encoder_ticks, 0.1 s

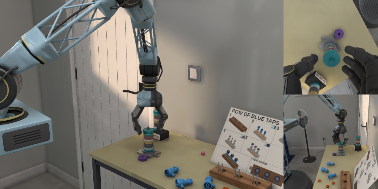R joints 28 51 42 107 -48 44 -105, 692 41 858, -3 1 -100, -83 56 3, 68, tips 0 -46 176, 30 44 178, 0 45 178, -30 44 178. Torso joints 523. Camera -224 -1079 1387, 60 76 -25, 78 -62 -2
2368,2627,2532,3263,1506,2550,855,68,0,-46,176,30,44,178,0,45,178,-30,44,178,523

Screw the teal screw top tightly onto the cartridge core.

2407,2662,2595,3263,1439,2586,613,68,0,-47,176,30,45,178,0,45,178,-30,44,178,523
